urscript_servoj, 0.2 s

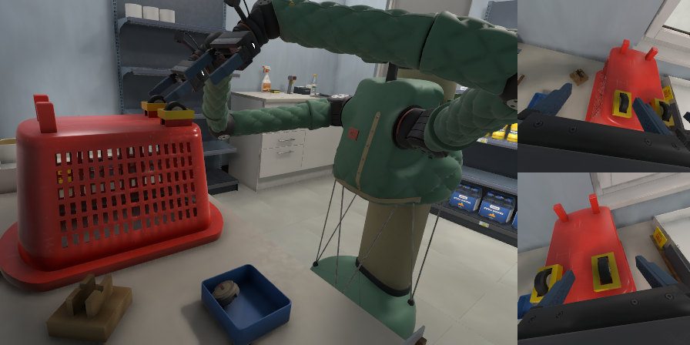R joints 79 14 -52 97 -145 94 47, 901 75 320, 78 17 -60, 21 -98 0, 110. L joints 121 49 -98 110 64 -82 -106, 841 251 384, 77 17 -62, 21 -98 0, 110. Torso joints 454. Base. Camera 1005 909 411, -40 -86 -33, -91 40 7
servoj([1.3776, 0.2529, -0.9050, 1.6985, -2.5262, 1.6369, 0.8193]) # right
rq_move(0) # right
servoj([2.1109, 0.8579, -1.7061, 1.9184, 1.1184, -1.4295, -1.8575]) # left
rq_move(1) # left
set_torso([0.454])
set_base([0.000, 0.000, 0.0000])

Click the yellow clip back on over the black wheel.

servoj([1.4399, 0.2823, -0.9200, 1.7533, -2.4573, 1.6861, 0.8676]) # right
set_base([0.000, 0.000, 0.0004])
